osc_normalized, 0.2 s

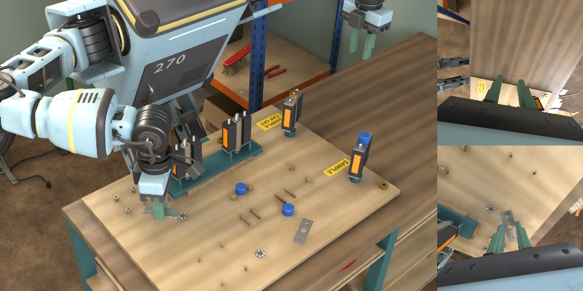R 470 -321 921, 0 0 -100, 71 -71 0, 23. L 436 299 1058, 0 0 -100, 100 1 0, 32. Base. Camera 1187 -723 1762, -61 47 -64, 61 79 0

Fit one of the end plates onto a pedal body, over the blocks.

[-0.114, 0.249, 0.211, -0.001, -0.006, 0.336, 1.00, 0.000, 0.000, 0.000, 0.000, 0.000, 0.000, 0.42, 0.000, 0.000, 0.000]
